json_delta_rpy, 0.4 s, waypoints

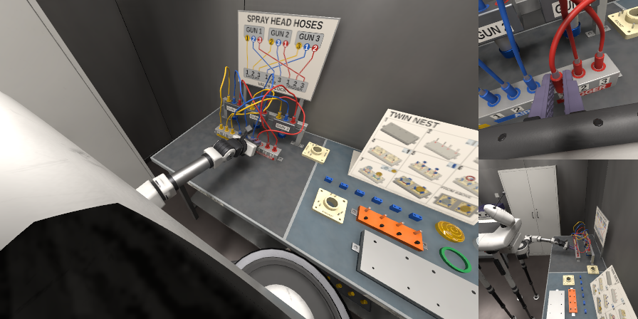R 750 270 99, 90 -15 -41, -16 -99 1, 13. Base. Camera 236 42 596, 56 36 -75, 53 -85 0

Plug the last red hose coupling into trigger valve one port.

{"arm": {"position": {"x": 40.1, "y": -3.5, "z": -6.0}, "rotation": {"roll": 0.1, "pitch": -1.4, "yaw": -0.2}, "grip": 0.00}, "base": {"forward": -0.1, "left": 0.0, "turn_left": 0.0}}
